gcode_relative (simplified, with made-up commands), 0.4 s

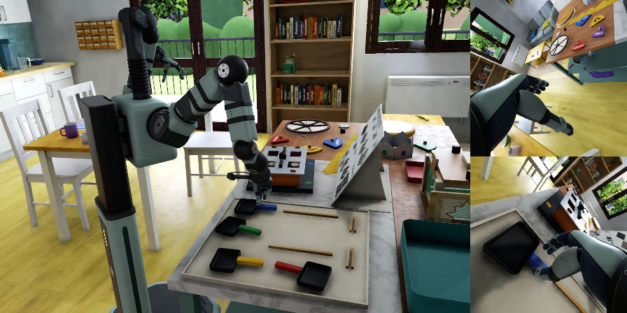R 291 -387 900, 0 1 -100, 73 68 0, 39, tips 12 13 104, 20 64 105, 5 64 105, -9 34 55. L 345 423 1201, 0 0 -100, -100 0 0, 81, tips 13 10 103, 18 -89 104, 3 -89 105, -11 -90 102. Base. Camera -368 -1379 1518, 46 81 -36, 86 -51 -5

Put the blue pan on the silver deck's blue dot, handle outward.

T1 G91 G1 X-0.2 Y1.5 Z-17.4 A0.0 B0.0 C0.0 S24.3
T1 M100 (thumb) 0.1 4.1 0.0
T1 M100 (index) 0.4 -5.6 0.0
T1 M100 (middle) 0.0 -5.7 0.0
